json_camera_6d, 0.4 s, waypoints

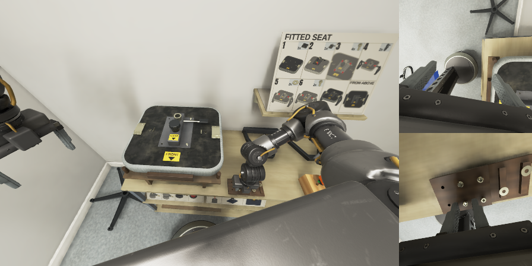R 210 287 687, 0 64 77, 100 5 -4, 26. L -388 72 333, -9 74 66, 33 -61 72, 110. Base. Head -15 50. Camera 754, 0 -64 -77
{"right": {"position": [0.210, 0.287, 0.687], "rotation": [0.060, -0.767, 0.639, 0.998, 0.045, -0.039], "gripper": 0.026}, "left": {"position": [-0.388, 0.072, 0.333], "rotation": [-0.939, -0.287, 0.191, 0.332, -0.605, 0.723], "gripper": 0.110}, "base": [0.000, 0.000, 0.000], "head": [-0.262, 0.872]}

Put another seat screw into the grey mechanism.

{"right": {"position": [0.210, 0.293, 0.693], "rotation": [0.060, -0.765, 0.642, 0.998, 0.046, -0.039], "gripper": 0.026}, "left": {"position": [-0.389, 0.072, 0.333], "rotation": [-0.939, -0.286, 0.191, 0.332, -0.605, 0.723], "gripper": 0.110}, "base": [0.000, 0.000, 0.000], "head": [-0.262, 0.872]}
